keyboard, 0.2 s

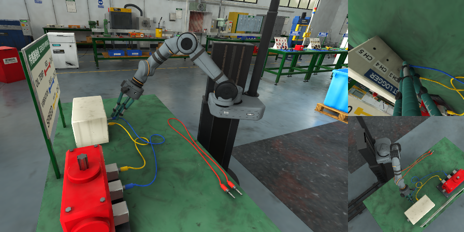R -280 474 895, -53 82 -22, 75 57 34, 17. Base. Camera 539, 3 45 89, 100 -6 0

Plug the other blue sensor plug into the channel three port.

> a4 s2 l1 x17
